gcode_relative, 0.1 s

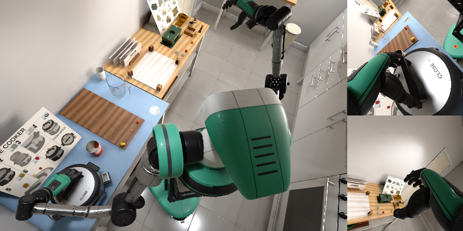R 519 -147 1506, 47 18 -86, 81 30 51, 77, tips 15 1 124, 21 92 126, 4 93 125, -13 93 121, -27 93 108. L -5 635 1029, 2 6 -100, -81 59 2, 96, tips 22 15 122, 24 -118 118, 6 -104 122, -12 -109 121, -29 -106 101. Base. Camera -162 291 1986, 43 -19 -88, -18 -98 13

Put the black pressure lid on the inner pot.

T1 G91 G1 X0.0 Y0.0 Z0.0 A0.0 B0.0 C0.0 S76.0
T2 G91 G1 X0.0 Y0.0 Z0.0 A0.0 B0.0 C0.0 S95.3
